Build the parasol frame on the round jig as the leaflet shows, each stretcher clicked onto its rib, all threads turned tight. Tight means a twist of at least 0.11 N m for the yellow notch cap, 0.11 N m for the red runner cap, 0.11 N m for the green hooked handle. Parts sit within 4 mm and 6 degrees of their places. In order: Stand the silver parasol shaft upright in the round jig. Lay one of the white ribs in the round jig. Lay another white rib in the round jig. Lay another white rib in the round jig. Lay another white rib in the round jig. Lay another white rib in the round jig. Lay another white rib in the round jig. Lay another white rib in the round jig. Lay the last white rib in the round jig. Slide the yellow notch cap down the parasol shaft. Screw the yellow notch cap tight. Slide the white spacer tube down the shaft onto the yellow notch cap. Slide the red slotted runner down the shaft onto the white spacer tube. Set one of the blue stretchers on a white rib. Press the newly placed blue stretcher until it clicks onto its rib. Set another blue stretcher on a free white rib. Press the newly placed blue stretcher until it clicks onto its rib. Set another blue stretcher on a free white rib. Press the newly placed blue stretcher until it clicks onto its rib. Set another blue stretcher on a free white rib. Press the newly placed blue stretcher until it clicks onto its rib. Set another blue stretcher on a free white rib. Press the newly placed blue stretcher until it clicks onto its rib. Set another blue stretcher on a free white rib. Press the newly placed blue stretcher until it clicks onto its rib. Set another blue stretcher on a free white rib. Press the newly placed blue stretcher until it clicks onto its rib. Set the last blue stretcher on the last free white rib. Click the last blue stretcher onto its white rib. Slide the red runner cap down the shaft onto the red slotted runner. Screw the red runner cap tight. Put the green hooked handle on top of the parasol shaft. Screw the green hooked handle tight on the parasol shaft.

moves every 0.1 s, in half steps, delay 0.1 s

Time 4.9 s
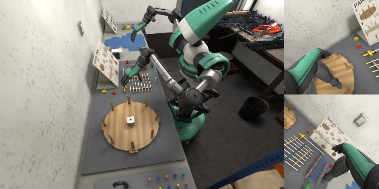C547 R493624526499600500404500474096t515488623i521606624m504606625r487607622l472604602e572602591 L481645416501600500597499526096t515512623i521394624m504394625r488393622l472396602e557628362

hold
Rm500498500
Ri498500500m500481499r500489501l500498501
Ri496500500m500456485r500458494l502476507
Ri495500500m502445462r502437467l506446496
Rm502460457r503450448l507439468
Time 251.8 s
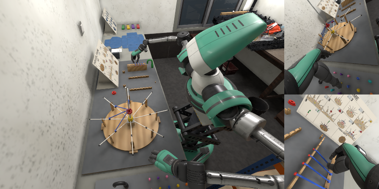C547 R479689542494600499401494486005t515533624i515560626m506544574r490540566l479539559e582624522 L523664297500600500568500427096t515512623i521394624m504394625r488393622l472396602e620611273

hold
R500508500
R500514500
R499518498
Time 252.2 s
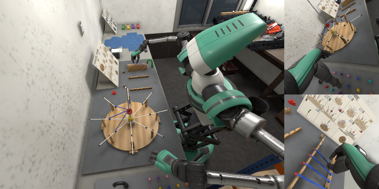C547 R479690542494600499401494486005t515533624i515560626m506544574r490540566l479539559e582624522 L523664297500600500568500427096t515512623i521394624m504394625r488393622l472396602e620611273

R499520498
R500520500499502498500
R500514500t500503500i500497500
R500506500500500500500t500505500i501495500
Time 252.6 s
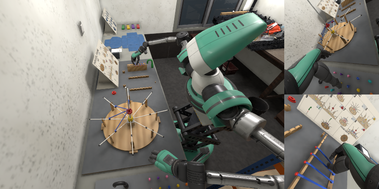C547 R478694542495600499401495487004t515533624i515560626m506544574r490540566l479539559e581624522 L523664297500600500568500427096t515512623i521394624m504394625r488393622l472396602e620611273

Ri501494500
Rt500505500i501494500
Rt500504500i501495500
Ri500497500
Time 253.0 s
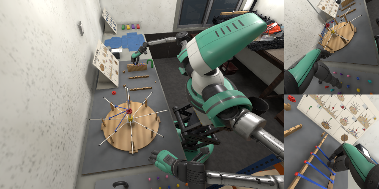C547 R478695542495600499401494487000t515538625i516554626m506544574r490540566l479539559e580624522 L523664297500600500568500427096t515512623i521394624m504394625r488393622l472396602e620611273

Rt500504499i500494498m500500499r500500499
Rm500500497r500500497l500500498
R500498500t501504498i501496498
R501488497m500500497r500500497l500500497
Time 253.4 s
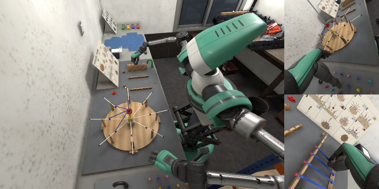C547 R478694542494600499401494487000t515538625i516552626m506544572r490540564l479539558e580624522 L523664297500600500568500427096t515512623i521394624m504394625r488393622l472396602e620611273

R502474493m500500497r500501498l500501498
R498454477
R495438455502502499500
R495432427501506497500
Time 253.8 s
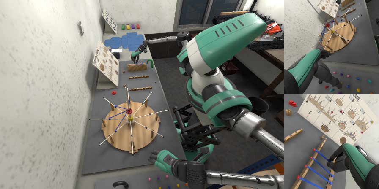C547 R478687539495600499401494487000t515536625i517550625m507544569r490541562l478540556e582623522 L523664297500600500568500427096t515512623i521394624m504394625r488393622l472396602e620611273

R496434407500510496500
R498444396500514494500
R502452388499518492500e504488499
R505460385499522492500e494498500
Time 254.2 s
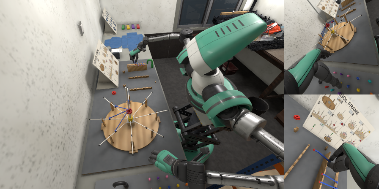C547 R478675519498600501400498495000t515536625i517550625m507544569r490541562l478540556e586618521 L523664297500600500568500427096t515512623i521394624m504394625r488393622l472396602e620611273

R504464383499522492500i500500499m500500499r500500499l501500499
R506472382499522492500
R508476381497522493500
R511478382496522495500
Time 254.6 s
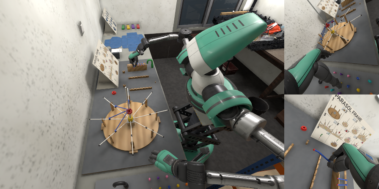C547 R479668494504600501401504511000t515536625i517550625m507544568r490541561l479540555e582618522 L523664297500600500568500427096t515512623i521394624m504394625r488393622l472396602e620611273

R512480382496522495500
R514484379497522497500
R514488379497522499500
R514492379496522501500
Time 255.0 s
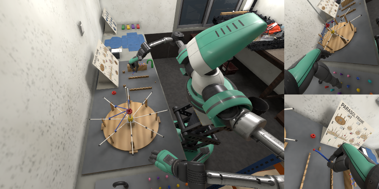C547 R482664468506600498404506527000t515536625i517550625m507544568r490541561l479540555e568623521 L523664297500600500568500427096t515512623i521394624m504394625r488393622l472396602e620611273

R514492379497522503500e381546458
R514494381498520505500
R516496380498520507500
R517500378498522507500e378528405
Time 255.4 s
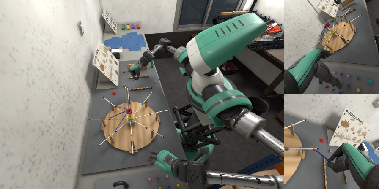C547 R485662443502600495409503541000t515536625i517550625m507544568r490541561l479540555e543633513 L523664297500600500568500427096t515512623i521394624m504394625r488393622l472396602e620611273

R517502376499522509500e388484397
R517506376499520509500e403436394
R517508378499520509500e419414383
R517516382500520506500e433430376
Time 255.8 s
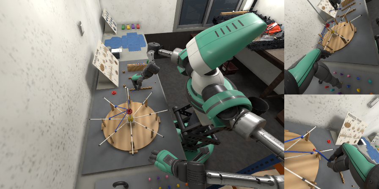C547 R488663416494600495417498555000t515536625i517550625m507544568r490541561l479540555e519630492 L523664297500600500568500427096t515512623i521394624m504394625r488393622l472396602e620611273

R515520387500516504500e451444373
R512522403499510503500e471452396
R509520428499506503500e486458420
R506512461e495476455
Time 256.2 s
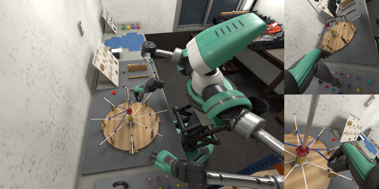C547 R490667394490599497423495564000t515536625i517550625m507544568r490541561l479540555e508617466 L523664297500600500568500427096t515512623i521394624m504394625r488393622l472396602e620611273

hold
hold
hold
R498502501499502496500e501498502
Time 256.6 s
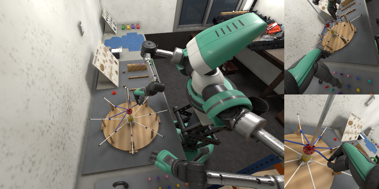C547 R490668391490599496423495564000t515536625i517550625m507544568r490541561l479540555e508614460 L523664297500600500568500427096t515512623i521394624m504394625r488393622l472396602e620611273

R496506500502504493500e501490497
R496508500503504490500
R496510500503504490500e502486493
R496512501503504490500e502486489
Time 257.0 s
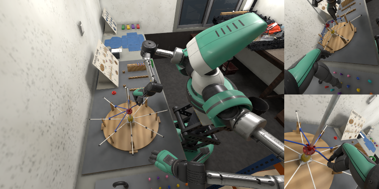C547 R490670391495600497425498566000t515536625i517550625m507544568r490541561l479540555e508613460 L523664297500600500568500427096t515512623i521394624m504394625r488393622l472396602e620610273

R496510501504504494500e501490491
R497508499503502497500e502488493
R497506499e503486490
R500504500502502499500e503484497
